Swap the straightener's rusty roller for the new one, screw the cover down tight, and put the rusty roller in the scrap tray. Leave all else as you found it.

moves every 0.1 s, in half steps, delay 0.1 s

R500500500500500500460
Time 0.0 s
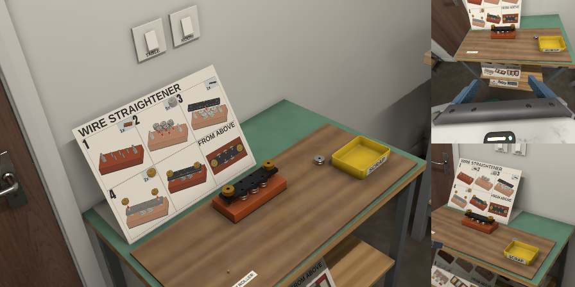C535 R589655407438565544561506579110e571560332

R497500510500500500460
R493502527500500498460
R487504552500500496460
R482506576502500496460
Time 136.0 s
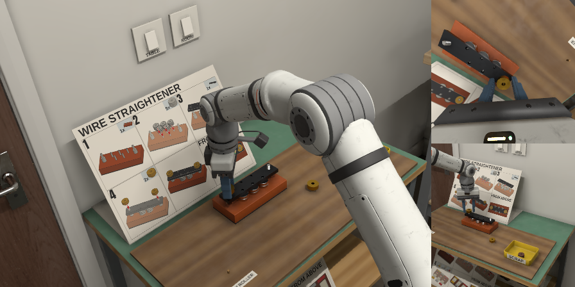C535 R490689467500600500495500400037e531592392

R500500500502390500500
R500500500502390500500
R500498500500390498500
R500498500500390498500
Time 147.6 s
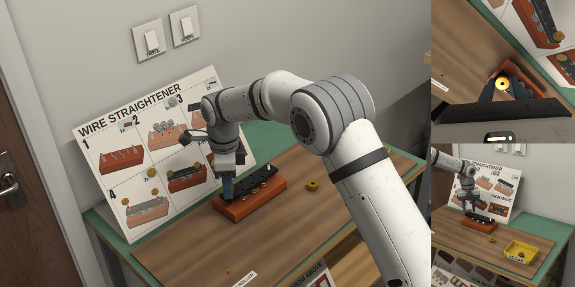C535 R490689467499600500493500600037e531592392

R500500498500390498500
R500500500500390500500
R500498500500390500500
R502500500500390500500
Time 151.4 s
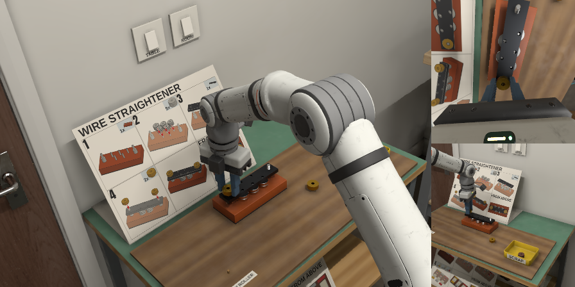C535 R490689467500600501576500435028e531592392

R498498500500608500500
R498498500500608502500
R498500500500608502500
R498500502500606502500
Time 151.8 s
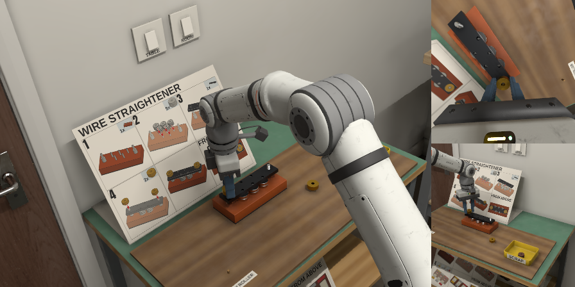C535 R490689466501600500507500400028e531592392

R498500502500606502500
R498500502500608502500
R498498502500608502500
R498498504500608502500
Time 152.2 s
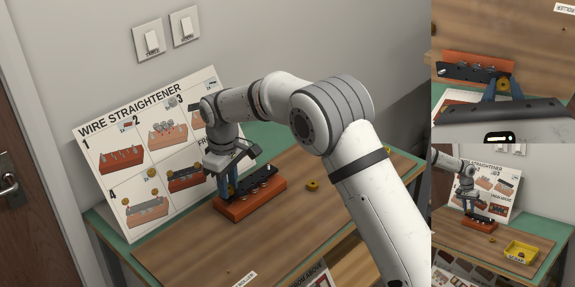C535 R490689466501600500435501424028e531592392

R498498504500608502500
R498498504500608502500
R500498504500608502500
R500498504500608502500
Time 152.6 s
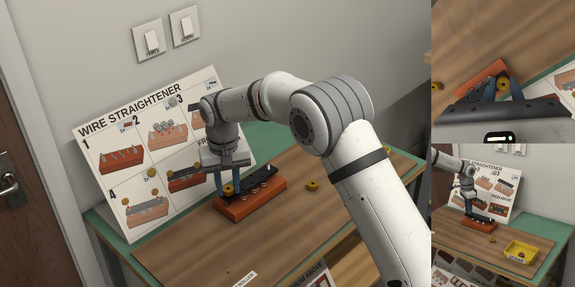C535 R490689466501600499400501493028e531592393

R500498504500606502500
R500498504500606500500
R502498504502608500500
R502498504502608500500
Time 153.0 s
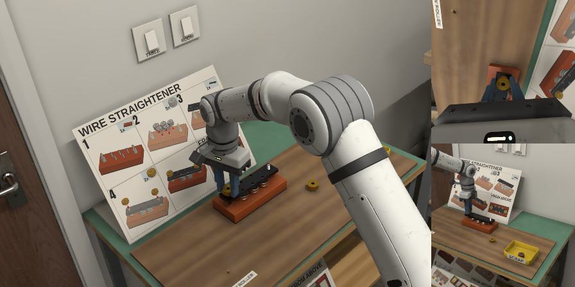C535 R490689466500600499424501565028e531592393

R502498504500608500500
R502498504500608500500
R502498502500608500500
R502498502500606500500
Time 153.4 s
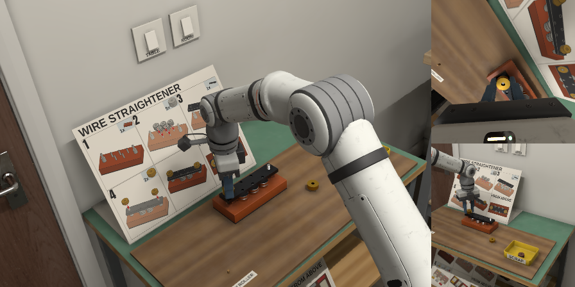C535 R490689466499600500493500600028e531592393

R502498502500606500500
R502498502500600500510
R502498500500564500509
R502498500500524500500
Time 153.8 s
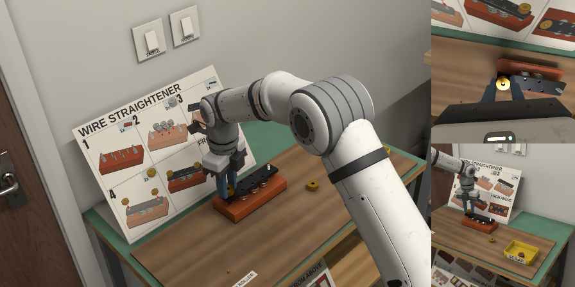C535 R490689467500600500564500577028e531592392

hold
R500500500500492500500
R500500500500454500500
R500500500500414500500
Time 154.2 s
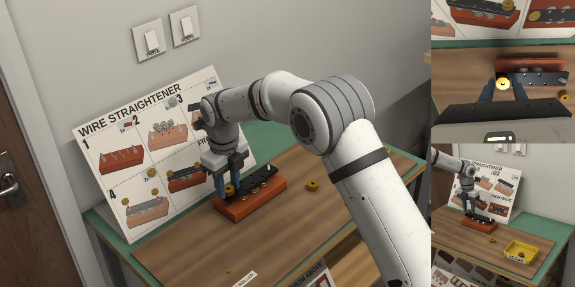C535 R490689467500600500571500571037e531592392

R500500500500392500500
R500500500500388500500
R500500500500388500500
R500500500500388500500
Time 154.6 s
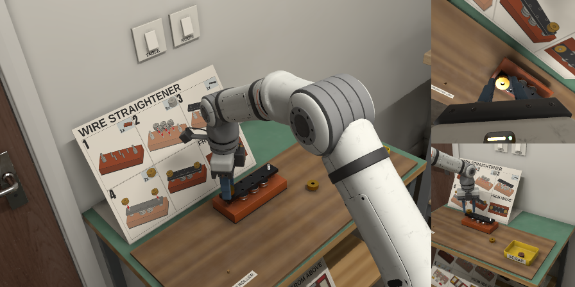C535 R490689467499600500507500600037e531592393

R500500500500388500500
R502500498500388500500
R502500498502388500500
R500500500502388500500
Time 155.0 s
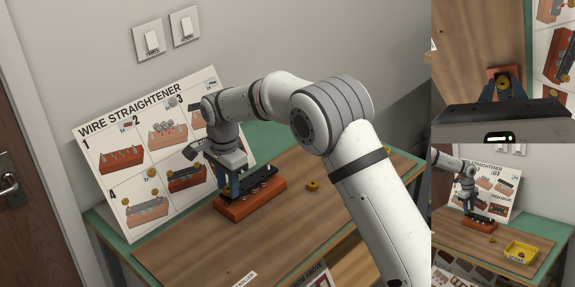C535 R490689467499600499432500573037e531592393

R500498500500386500500
R500498500500386498500
R500500500500388498500
R500500500500388500500
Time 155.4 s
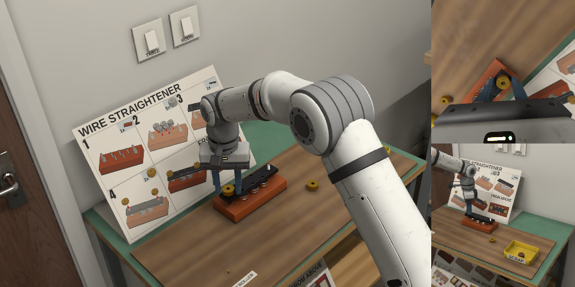C535 R490689467500600499400500499037e531592393

R500500500500388500500
R502500500500388500500
R500500500500388500500
R500500500500388500500
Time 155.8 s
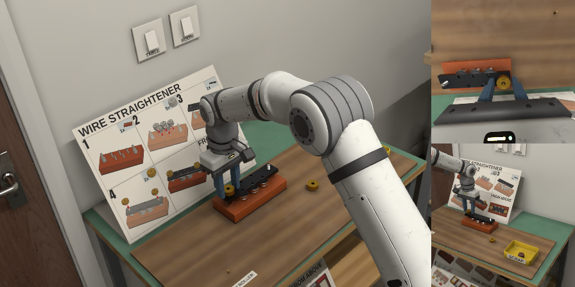C535 R490689467500600499432500426037e531593393

R500498500502388500500
R500498500502388500500
R500500500500388500500
R500500500500388500500
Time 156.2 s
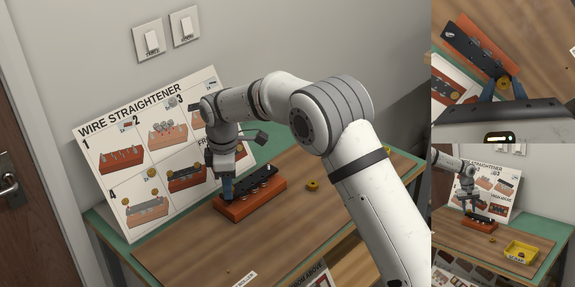C535 R490689467500600500508500400037e531592392

R500500500502388500500
R500498500502388500500
R500500500500388500500
R500500500500388500500
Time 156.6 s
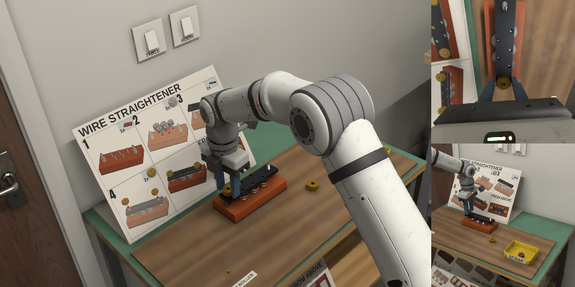C535 R490689467500600501578500438037e531592392

R502500500502388500500
R500498500502396500500
R500498500500434500500
R500500500500474500500
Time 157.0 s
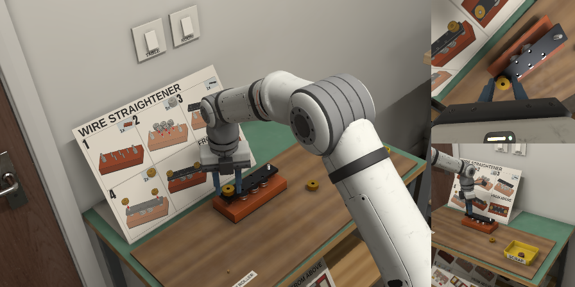C535 R490689467500600501599500513037e531592392

hold
hold
R500498500500502500463
hold
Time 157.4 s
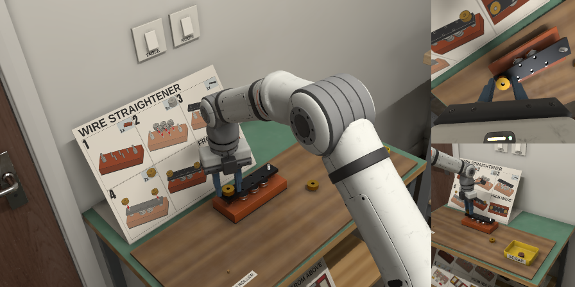C535 R490689467500600501597500525037e531592392

R500500500500500500500
R500500500
hold
hold
R500500500500506500500
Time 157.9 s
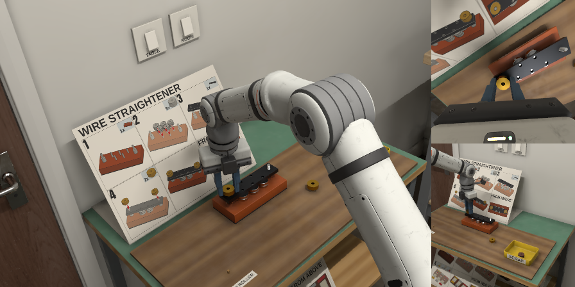C535 R490689467500600501597500524029e531592392

R500500500500542500500
R500500500500582500500
R500500500498602500500
R500500500498606500500
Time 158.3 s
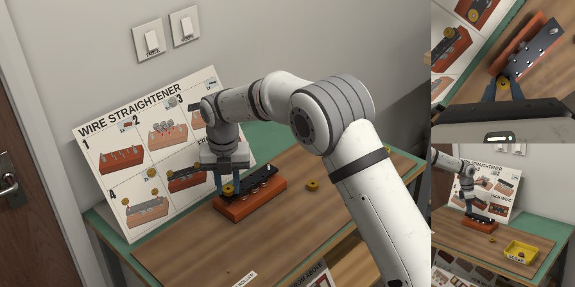C535 R490689467500600501599500485029e531592392

R500500500500606500500
R500500500500604500500
R500500500500604500500
R498500500500606500500
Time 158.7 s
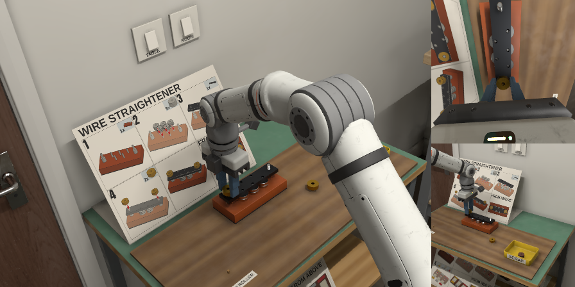C535 R490689467501600500561500420029e531592392

R498500500500606500500
R498500500500606502500
R498500500500606502500
R498500502500604502500
